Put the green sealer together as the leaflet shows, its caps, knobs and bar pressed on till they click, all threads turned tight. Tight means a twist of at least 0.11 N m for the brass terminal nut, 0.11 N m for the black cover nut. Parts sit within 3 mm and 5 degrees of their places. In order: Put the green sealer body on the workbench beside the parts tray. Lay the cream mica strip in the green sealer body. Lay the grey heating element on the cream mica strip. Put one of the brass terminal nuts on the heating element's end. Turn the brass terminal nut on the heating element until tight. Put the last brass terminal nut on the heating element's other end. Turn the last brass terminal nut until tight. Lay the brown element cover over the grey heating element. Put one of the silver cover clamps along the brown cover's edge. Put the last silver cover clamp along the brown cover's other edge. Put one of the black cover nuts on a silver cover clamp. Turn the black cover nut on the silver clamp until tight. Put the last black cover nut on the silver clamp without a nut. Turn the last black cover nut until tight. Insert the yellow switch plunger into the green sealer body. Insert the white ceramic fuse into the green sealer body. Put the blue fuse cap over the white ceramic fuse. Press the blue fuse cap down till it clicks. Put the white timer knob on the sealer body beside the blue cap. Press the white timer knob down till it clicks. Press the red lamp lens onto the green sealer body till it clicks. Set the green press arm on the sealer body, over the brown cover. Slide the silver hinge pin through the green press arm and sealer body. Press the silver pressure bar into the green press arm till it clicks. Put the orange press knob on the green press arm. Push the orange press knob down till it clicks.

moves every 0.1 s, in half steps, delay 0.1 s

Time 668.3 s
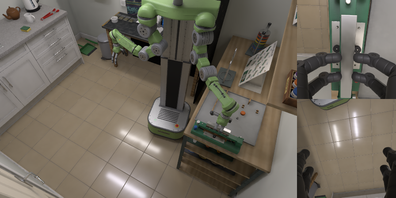C552 R419804604500600500440500420126t518426647i518574647m482574647r482426647e483764568 L609802415497600502548500588017t519517629i518485629m482485630r482517630e593745489

L499506503500500500500
L499506503498500496500
L499504503497500495500
L499504503497500495500
L499502503
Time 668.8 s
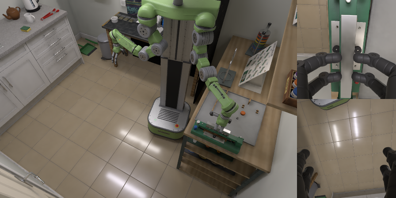C552 R419804604500600500440500420126t518426647i518574647m482574647r482426647e483764568 L609804415499600501548500588017t519517629i518485629m482485630r482517630e592747490

hold
hold
L501504502t499493496i501512494m501512494r501486492e499496503
L501508502e499496503
L501514502
L501520502499500498500
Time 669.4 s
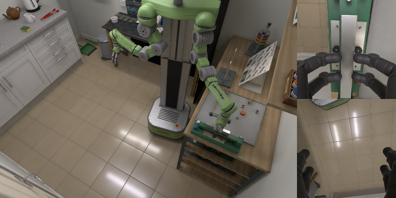C552 R419804604500600500440500420126t518426647i518574647m482574647r482426647e483764568 L609806415500600501548500588016t518517629i518485629m482485630r482517630e592747490

L501522502
L501522502
L500516500
L501512502
hold
